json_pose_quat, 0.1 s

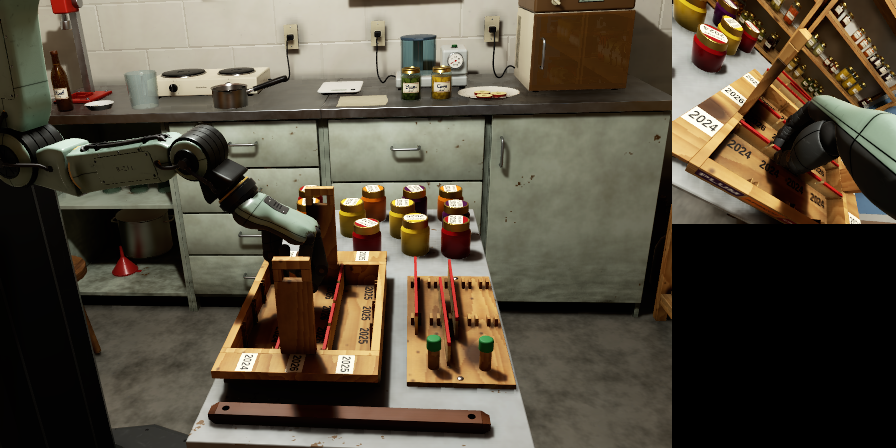R 498 63 55, 7 -7 -100, 95 32 4, 2, tips 19 45 149, 31 67 150, 9 67 149, -14 52 67. Base. Camera 952 -715 531, -40 83 -38, 91 42 -5
{"arm": {"position": [0.498, 0.063, 0.055], "rotation": [0.049, 0.583, 0.811, -0.008], "gripper": 0.002, "thumb": [0.019, 0.045, 0.149], "index": [0.031, 0.067, 0.150], "middle": [0.009, 0.067, 0.149], "ring": [-0.014, 0.052, 0.067]}, "base": [0.000, 0.000, 0.000]}

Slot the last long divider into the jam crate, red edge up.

{"arm": {"gripper": 0.008, "thumb": [0.019, 0.041, 0.149], "index": [0.031, 0.071, 0.150], "middle": [0.009, 0.071, 0.149], "ring": [-0.014, 0.051, 0.069]}}
